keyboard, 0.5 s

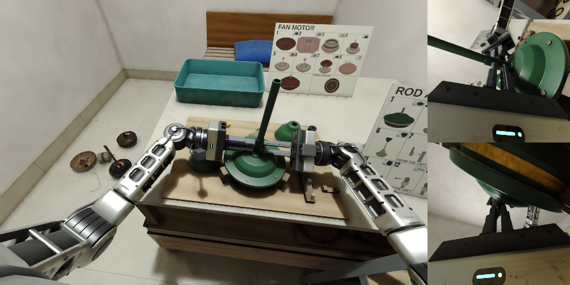R 150 382 317, -99 -3 13, -12 58 -81, 10. L 101 380 324, 99 8 -8, -9 98 -16, 9. Base. Head 8 49. Camera 512, 0 75 66, 100 0 0

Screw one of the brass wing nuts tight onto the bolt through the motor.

R> d6 s1 i11 e1 l1 z18 L> f1 k23 q2 j2 x9
